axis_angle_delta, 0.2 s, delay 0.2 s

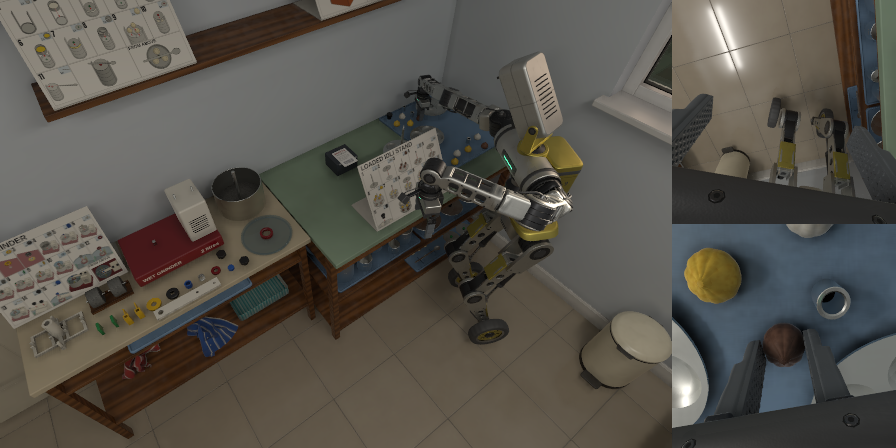R 197 -770 829, 0 0 -100, 4 -100 0, 32. L 490 231 1166, 0 0 -100, 0 -100 0, 110. Base. Camera 839 1038 2154, -6 -64 -76, -99 12 -3

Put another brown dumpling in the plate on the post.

right position: 1.0 0.8 3.7; rotation: 0.00 0.06 -1.00 0.2; gripper: 2.9
left position: 0.0 0.0 0.0
base: 0.0 0.0 0.0
